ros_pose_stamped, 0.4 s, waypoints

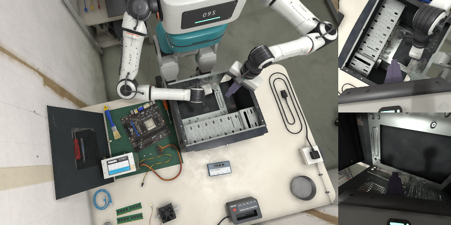R 284 -5 747, -36 31 -88, 0 -94 -33, 0. L 396 68 939, 13 -21 -97, -80 -60 2, 0. Base. Camera 609 -260 1802, -22 5 -97, 25 97 -1
right_pose: {position: {x: 0.2837, y: -0.0054, z: 0.7468}, orientation: {x: -0.970, y: -0.032, z: 0.179, w: 0.165}}
right_gripper: {position: 0.0000}
left_pose: {position: {x: 0.3957, y: 0.0679, z: 0.9390}, orientation: {x: 0.887, y: -0.443, z: 0.109, w: 0.066}}
left_gripper: {position: 0.0000}
base: {forward: 0.0000, left: 0.0000, turn_left: 0.000}

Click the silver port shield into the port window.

right_pose: {position: {x: 0.2834, y: -0.0052, z: 0.7471}, orientation: {x: -0.970, y: -0.034, z: 0.177, w: 0.164}}
left_pose: {position: {x: 0.4312, y: 0.0577, z: 0.9374}, orientation: {x: 0.935, y: -0.316, z: 0.153, w: 0.047}}
left_gripper: {position: 0.0004}
